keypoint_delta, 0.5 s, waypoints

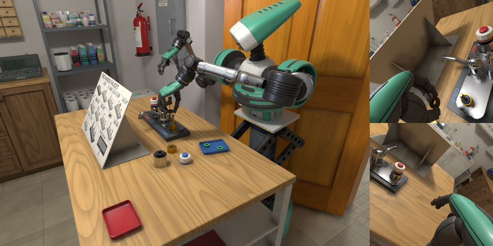R -96 319 1387, 0 100 0, -87 0 -49, 96, tips 15 -12 123, 24 105 124, 6 106 125, -10 40 66, -21 39 60. L -74 372 914, 0 100 1, 100 0 -8, 18, tips 15 -29 124, 24 -62 125, 6 -61 125, -9 -41 58, -21 -40 53. Base. Camera 519, -1 43 90, 100 3 0

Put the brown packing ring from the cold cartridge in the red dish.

Rt500500500i500500500m499500500r500500500l500500500 L487510387484499504515499491t500495499i499503500m500502500r499498500l500499500 B500500500
